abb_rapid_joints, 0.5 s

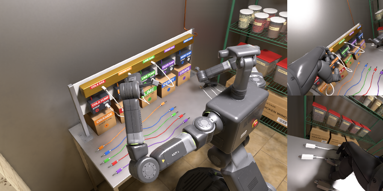R joints 88 56 -115 100 54 -102 165, 425 -449 8, 18 -22 -96, -35 -93 15, 30, tips 16 15 108, 16 77 108, 6 44 74, -10 40 66, -22 39 59. L joints 94 88 -41 111 124 -75 8, 333 311 457, 21 -43 -88, -78 46 -41, 18, tips 17 -24 106, 17 -70 107, 6 -43 74, -10 -41 66, -21 -39 59. Torso joints 309. Base. Camera -333 810 1103, 61 -46 -64, -64 -76 -6
T_ROB_R: MoveAbsJ [87.7,56.1,-115.1,100.1,54.3,-101.7,164.8], vmax, fine, tool0;
T_ROB_R: g_MoveTo 30.0;
T_ROB_R: Set_thumb [15.9,15.3,107.7];
T_ROB_R: Set_index [16.2,76.7,107.9];
T_ROB_R: Set_middle [6.3,43.8,73.8];
T_ROB_R: Set_ring [-9.6,40.1,66.0];
T_ROB_R: Set_little [-21.6,39.4,59.3];
T_ROB_L: MoveAbsJ [94.1,87.7,-40.7,110.8,123.8,-74.9,8.3], vmax, fine, tool0;
T_ROB_L: g_MoveTo 18.1;
T_ROB_L: Set_thumb [17.0,-23.5,106.4];
T_ROB_L: Set_index [16.9,-69.7,107.3];
T_ROB_L: Set_middle [6.4,-43.5,74.1];
T_ROB_L: Set_ring [-10.2,-40.6,65.8];
T_ROB_L: Set_little [-21.1,-39.2,59.3];
Set_torso [309.4];
Set_base [0.0,0.0,0.0];

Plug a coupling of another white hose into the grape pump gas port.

T_ROB_R: MoveAbsJ [87.4,58.2,-114.4,100.2,56.4,-94.5,165.5], vmax, fine, tool0;
T_ROB_R: g_MoveTo 18.7;
T_ROB_R: Set_thumb [16.2,21.5,106.4];
T_ROB_R: Set_index [17.2,67.4,107.9];
T_ROB_R: Set_middle [6.3,43.9,73.3];
T_ROB_R: Set_ring [-9.6,40.1,66.1];
T_ROB_R: Set_little [-21.3,39.3,58.6];
T_ROB_L: MoveAbsJ [93.8,87.9,-40.8,111.0,123.8,-74.6,8.1], vmax, fine, tool0;
T_ROB_L: g_MoveTo 18.5;
T_ROB_L: Set_thumb [16.2,-23.6,106.6];
T_ROB_L: Set_index [17.0,-70.3,108.0];
T_ROB_L: Set_middle [6.4,-43.6,73.7];
T_ROB_L: Set_ring [-10.2,-40.6,65.7];
T_ROB_L: Set_little [-21.1,-39.3,58.8];
Set_torso [310.7];
